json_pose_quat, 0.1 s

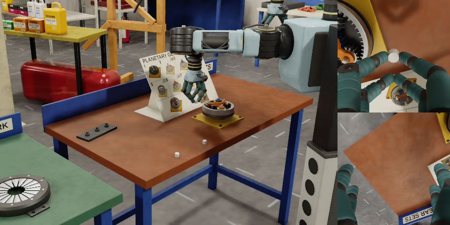R 564 -79 364, 0 0 -100, 0 100 0, 112, tips 19 -66 131, 19 66 131, -19 66 131, -19 -66 131. L 446 352 112, 0 0 -100, -23 97 0, 12, tips 18 14 131, 19 -15 131, -19 -6 128, -19 7 128. Base. Camera -1178 924 723, 89 -25 -37, -27 -96 1
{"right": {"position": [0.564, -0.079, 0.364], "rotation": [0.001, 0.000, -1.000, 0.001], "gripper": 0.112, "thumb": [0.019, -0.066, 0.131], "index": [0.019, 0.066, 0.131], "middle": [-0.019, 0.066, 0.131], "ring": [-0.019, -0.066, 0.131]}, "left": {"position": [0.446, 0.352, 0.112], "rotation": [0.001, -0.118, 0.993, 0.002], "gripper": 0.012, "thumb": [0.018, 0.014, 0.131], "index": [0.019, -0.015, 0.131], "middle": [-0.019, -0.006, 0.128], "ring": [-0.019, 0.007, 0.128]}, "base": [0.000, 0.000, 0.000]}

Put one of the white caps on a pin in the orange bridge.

{"right": {"position": [0.564, -0.079, 0.363], "rotation": [0.001, 0.000, -1.000, 0.000]}, "left": {"position": [0.473, 0.301, 0.119], "rotation": [0.000, -0.166, 0.986, 0.001], "gripper": 0.000, "thumb": [0.018, 0.007, 0.128], "index": [0.019, -0.004, 0.127], "middle": [-0.019, -0.003, 0.127], "ring": [-0.019, 0.004, 0.127]}}
